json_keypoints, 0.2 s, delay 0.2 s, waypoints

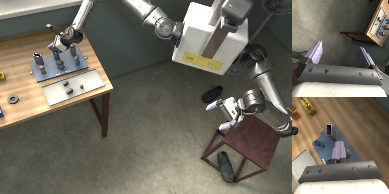R 161 -821 117, 19 -73 -66, -97 -23 -2, 0. L 428 77 318, 17 -54 -82, -51 -76 40, 94. Camera 968 -264 1175, -53 2 -85, -22 96 16
{"right": {"points": [138.7, -733.3, 196.5, 170.6, -818.4, 117.6, 151.1, -823.0, 117.2]}, "left": {"points": [407.6, 141.9, 416.4, 399.2, 33.4, 340.2, 457.0, 120.6, 294.9]}}

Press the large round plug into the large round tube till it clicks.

{"right": {"points": [135.0, -727.5, 182.6, 166.6, -809.9, 100.7, 147.2, -814.6, 100.3]}, "left": {"points": [406.4, 147.4, 417.4, 397.8, 39.3, 340.6, 455.5, 126.7, 295.7]}}
